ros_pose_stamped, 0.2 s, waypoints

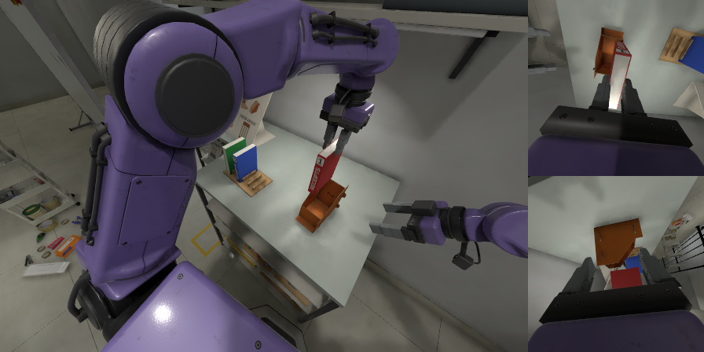R 494 -102 971, 17 68 -71, -97 24 1, 80. L 533 86 1107, 0 0 -100, 23 97 0, 23. Base. Camera 118 42 1395, 58 36 -73, 53 -85 0
right_pose: {position: {x: 0.4941, y: -0.1015, z: 0.9715}, orientation: {x: -0.568, y: 0.730, z: 0.237, w: 0.299}}
right_gripper: {position: 0.0799}
left_pose: {position: {x: 0.5326, y: 0.0856, z: 1.1073}, orientation: {x: 0.118, y: 0.993, z: -0.002, w: 0.001}}
left_gripper: {position: 0.0234}
base: {forward: 0.0000, left: 0.0000, turn_left: 0.000}

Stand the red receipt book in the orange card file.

right_pose: {position: {x: 0.4939, y: -0.1016, z: 0.9716}, orientation: {x: -0.568, y: 0.730, z: 0.237, w: 0.299}}
left_pose: {position: {x: 0.5322, y: 0.0828, z: 1.0871}, orientation: {x: 0.122, y: 0.993, z: -0.004, w: -0.003}}
left_gripper: {position: 0.0002}
